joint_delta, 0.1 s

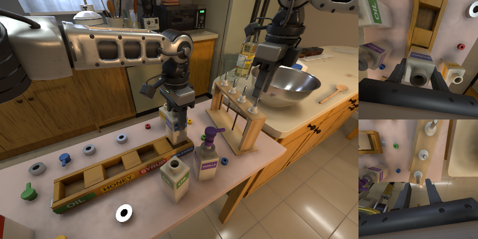R joints 133 57 -121 97 -67 94 5, 433 -312 224, 0 0 -100, 50 -87 0, 34. L joints 106 -6 -106 65 -68 82 -5, 465 -81 129, 0 0 -100, 95 31 0, 52. Torso joints 402. Base. Camera 123 -18 424, 75 -16 -64, -21 -98 0

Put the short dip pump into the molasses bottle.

R494503498505495493502500 L495501498504496495498494 B500500500
